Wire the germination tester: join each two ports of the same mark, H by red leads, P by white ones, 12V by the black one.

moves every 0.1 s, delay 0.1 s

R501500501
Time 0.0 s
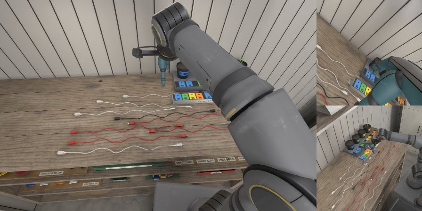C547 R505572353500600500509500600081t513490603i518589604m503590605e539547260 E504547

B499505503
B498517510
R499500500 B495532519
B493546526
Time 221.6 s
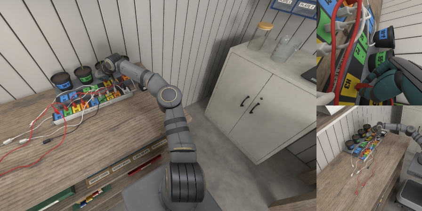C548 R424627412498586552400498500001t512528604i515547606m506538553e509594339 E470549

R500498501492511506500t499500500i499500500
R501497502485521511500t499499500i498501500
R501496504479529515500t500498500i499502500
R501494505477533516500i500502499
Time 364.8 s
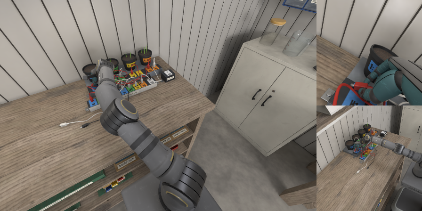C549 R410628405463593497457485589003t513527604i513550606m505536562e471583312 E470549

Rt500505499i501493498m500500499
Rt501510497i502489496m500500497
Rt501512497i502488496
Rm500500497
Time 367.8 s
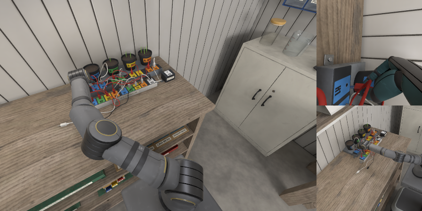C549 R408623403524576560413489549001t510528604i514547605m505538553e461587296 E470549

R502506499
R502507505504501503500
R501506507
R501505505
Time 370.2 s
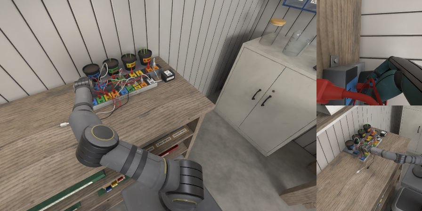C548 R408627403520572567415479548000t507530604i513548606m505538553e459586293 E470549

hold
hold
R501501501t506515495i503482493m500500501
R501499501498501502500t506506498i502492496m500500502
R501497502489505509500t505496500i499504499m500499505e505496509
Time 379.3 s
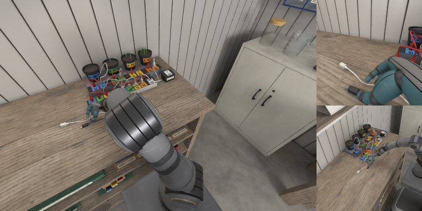C549 R418633348441569458442500582014t512521604i513558605m505537562e487556289 E470549

R493518495
R498514499
R500510500
R500506500
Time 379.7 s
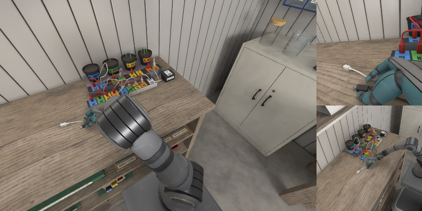C549 R415639345430557456447500585014t512521604i513558605m505537562e482560292 E470549

hold
hold
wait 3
Rt500504500i500495500
hold
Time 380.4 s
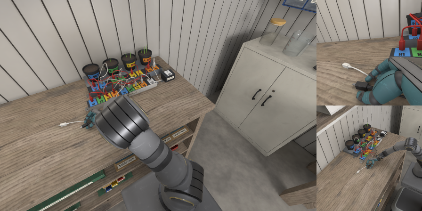C549 R415640345430556456447500585014t513521604i513558605m505537562e481560293 E470549

Ri500495500
Rt499504500i500495500
Ri500494500
Rt499503500i500494500
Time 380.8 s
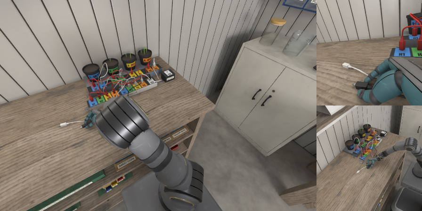C549 R415640345430556456447500585008t513525604i513553606m505537562e481560293 E470549

Rt499504500i500494500
Ri501494500
Rt500506498i501492497
Rt501514495i503485493m500500497
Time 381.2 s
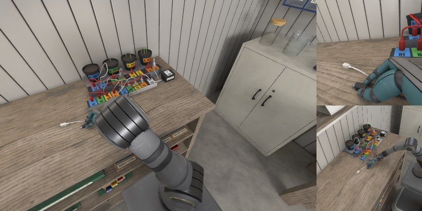C549 R415640345430556456447500585003t513527605i513548607m505537562e481560293 E470549

Rt502520492i504480490
Rt501514495i503487494
R500496501t500509497i501492497m500500497e499500497
R500490501
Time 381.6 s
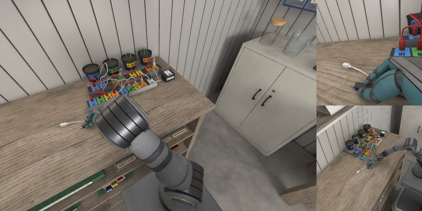C549 R415640345430556456447500585002t514528604i514546605m505537559e481560293 E470549

R504479503502499498500t500508498m500500497
R510467506505498496500t501508498
R522457512510496493500m500500498
R537452520513494490500
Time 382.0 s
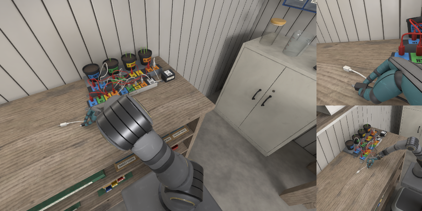C549 R416636346431558457447499584003t513527604i513547605m505537556e484558291 E470549

R550450528516493487500m500500498
R559451533517493486500
R563456535517493486500t502511496i502490496m500500498
R564465537518493486500t502513496i502488495m500501498
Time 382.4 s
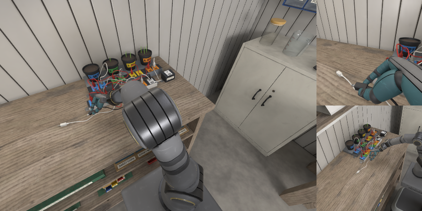C549 R429621353442572463440493580003t513527604i513547605m505537555e498551288 E470549

R564475537518492485500t502515495i503486494
R563485538517492485500t502516494i503484493e504500504
R562492538517492485500t501510497i501490496e495502508
R561496539517492486500t501508498i499492497
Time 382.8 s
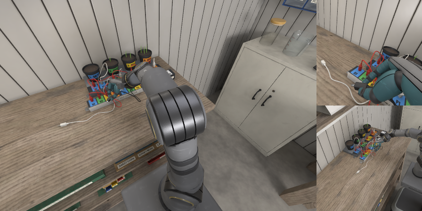C549 R449612364457586474433488573002t514528604i516547605m505538553e506549288 E470549

R560498540518492486500
R560499541518492486500
R559499543518493486500t501510497i501491497
R557500544517493486500t502512496i502489496
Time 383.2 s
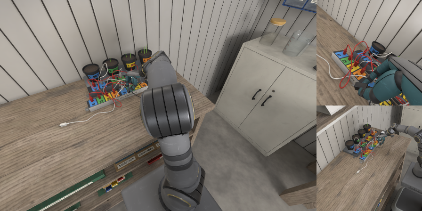C549 R469611377472595488425486565003t513527604i514547605m505538553e502551292 E470549

R556500546517493486500t502514496i502487495
R554500547517493485500t502515495i503484494
R553500549518493485500t502517494i503482492
R551500551518493486500t502518493i502480491
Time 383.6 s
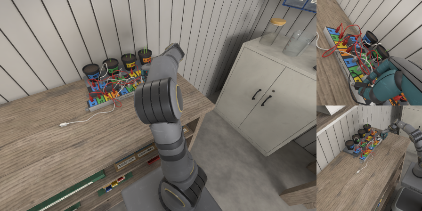C549 R487611391488599505418487556002t514528604i515547606m505538553e499555302 E470549

R548501553518492486500
R545501556518492486500
R539501559518492486500i504481491
R534501562518493486500
